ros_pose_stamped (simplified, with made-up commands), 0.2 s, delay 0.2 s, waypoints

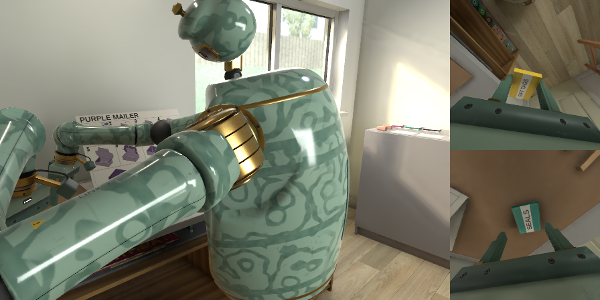R 685 -175 58, 24 4 -97, -16 99 0, 79. L 444 261 141, 13 0 -99, 0 100 0, 50. Base. Camera 28 668 440, 14 -96 -23, -99 -14 1
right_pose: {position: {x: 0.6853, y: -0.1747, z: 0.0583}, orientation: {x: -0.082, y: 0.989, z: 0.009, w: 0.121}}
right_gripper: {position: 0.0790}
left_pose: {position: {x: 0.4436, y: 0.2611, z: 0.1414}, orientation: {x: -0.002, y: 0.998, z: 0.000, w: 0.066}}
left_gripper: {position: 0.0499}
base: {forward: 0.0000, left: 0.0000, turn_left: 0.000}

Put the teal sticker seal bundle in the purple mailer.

right_pose: {position: {x: 0.6802, y: -0.1673, z: 0.0203}, orientation: {x: -0.070, y: 0.990, z: 0.008, w: 0.120}}
left_pose: {position: {x: 0.4431, y: 0.2609, z: 0.1418}, orientation: {x: -0.002, y: 0.998, z: 0.000, w: 0.066}}
left_gripper: {position: 0.0400}
